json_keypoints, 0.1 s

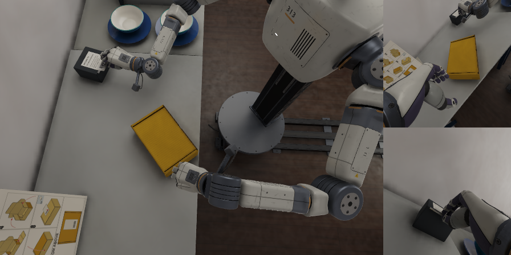R 637 -458 866, 48 -60 -64, 40 -50 77, 0, tips 16 40 124, 21 53 126, 4 54 125, -13 52 122, -27 50 109. L 590 154 970, -13 2 -99, -55 83 9, 59, tips 15 -10 125, 21 -84 125, 4 -84 126, -13 -85 122, -27 -84 111. Base. Camera 661 229 1728, -19 -26 -95, -83 55 1
{"right": {"points": [579.4, -385.7, 942.3, 633.3, -452.7, 858.1, 641.4, -462.7, 873.5], "thumb": [15.7, 40.3, 123.6], "index": [20.9, 53.4, 125.7], "middle": [3.7, 53.9, 125.0], "ring": [-12.7, 51.8, 122.4], "little": [-27.2, 50.1, 109.3]}, "left": {"points": [605.4, 151.2, 1089.2, 568.6, 186.9, 973.7, 611.9, 121.1, 966.7], "thumb": [15.1, -9.9, 124.6], "index": [20.7, -84.0, 125.2], "middle": [3.9, -83.9, 125.5], "ring": [-12.7, -84.7, 121.8], "little": [-26.8, -83.6, 110.7]}, "base": [0.0, 0.0, 0.000]}

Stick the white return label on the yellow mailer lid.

{"right": {"points": [572.5, -377.3, 963.5, 626.3, -443.8, 878.8, 634.4, -453.8, 894.1], "thumb": [16.4, 51.0, 119.8], "index": [20.4, 45.5, 122.7], "middle": [4.1, 50.8, 123.5], "ring": [-12.0, 47.8, 120.5], "little": [-27.2, 50.6, 109.2]}, "left": {"points": [605.0, 151.4, 1089.6, 568.1, 187.2, 974.1, 611.6, 121.2, 967.1], "thumb": [15.2, -9.6, 124.6], "index": [20.7, -84.3, 125.2], "middle": [3.9, -83.6, 125.2], "ring": [-12.7, -84.6, 121.8], "little": [-27.9, -87.0, 108.9]}, "base": [-0.1, 0.2, 0.000]}
